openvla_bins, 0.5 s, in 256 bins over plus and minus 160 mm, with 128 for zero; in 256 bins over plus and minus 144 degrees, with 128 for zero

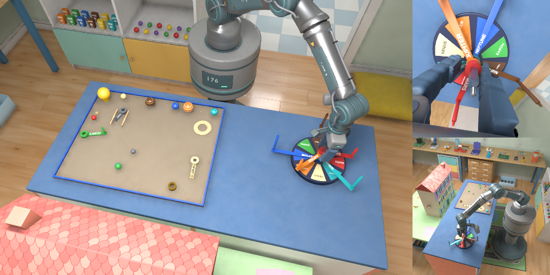R 421 33 1088, 3 47 88, 7 -88 47, 40. Base. Camera 1009, -1 -56 -83

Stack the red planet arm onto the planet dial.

128 125 127 128 128 128 113 128 128 128
